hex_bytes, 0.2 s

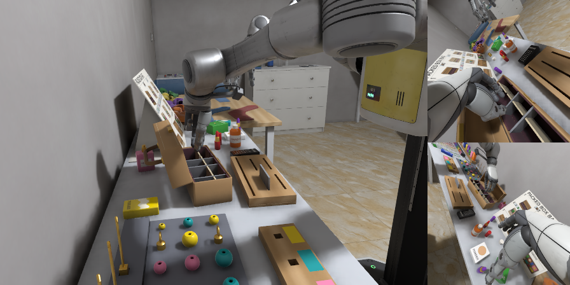R 107 150 1151, 0 100 0, -73 0 -69, 104, tips 9 -10 133, 25 112 135, 7 113 135, -11 113 131. L -51 252 766, -17 99 -1, 7 0 -100, 17, tips 16 -35 134, 26 -68 135, 7 -67 136, -11 -45 67. Base. Camera 354, -1 31 95, 100 3 0

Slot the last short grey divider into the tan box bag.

8008008008008008000008008008008008008008008008008008008008C986274A83B843A45D5C80080080080080080080080080080080A80E800800800
